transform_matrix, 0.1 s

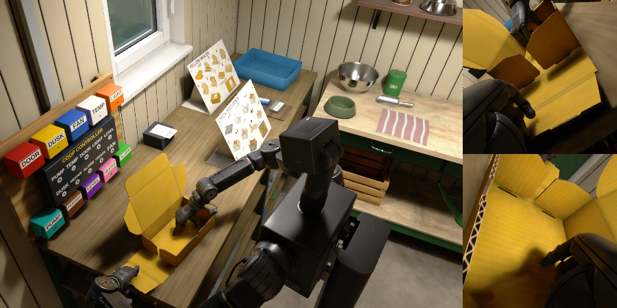R 508 -25 11, 1 1 -100, 46 89 1, 61, tips 13 -11 103, 13 87 105, 5 37 62, -8 33 56, -18 32 50. L 502 266 15, 6 -20 -98, -27 94 -21, 31, tips 13 -10 91, 13 -69 92, 5 -37 62, -8 -34 55, -18 -33 50. Base. Camera -116 712 1210, 39 -66 -64, -83 -56 6
right matrix: -0.888 0.460 0.007 0.508 0.460 0.888 0.010 -0.025 -0.001 0.012 -1.000 0.011; gripper: 0.061; thumb: 0.013 -0.011 0.103; index: 0.013 0.087 0.105; middle: 0.005 0.037 0.062; ring: -0.008 0.033 0.056; little: -0.018 0.032 0.050
left matrix: -0.962 -0.267 0.056 0.502 -0.273 0.940 -0.204 0.266 0.002 -0.212 -0.977 0.015; gripper: 0.031; thumb: 0.013 -0.010 0.091; index: 0.013 -0.069 0.092; middle: 0.005 -0.037 0.062; ring: -0.008 -0.034 0.055; little: -0.018 -0.033 0.050
base: 0.000 0.000 0.000

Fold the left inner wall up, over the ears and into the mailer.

right matrix: -0.888 0.459 -0.002 0.507 0.459 0.888 0.002 -0.026 0.002 0.001 -1.000 0.001; gripper: 0.046; thumb: 0.013 -0.005 0.104; index: 0.014 0.075 0.107; little: -0.018 0.032 0.051
left matrix: -0.962 -0.268 0.055 0.503 -0.274 0.940 -0.202 0.266 0.002 -0.210 -0.978 0.014; gripper: 0.030; thumb: 0.013 -0.010 0.090; index: 0.013 -0.069 0.091
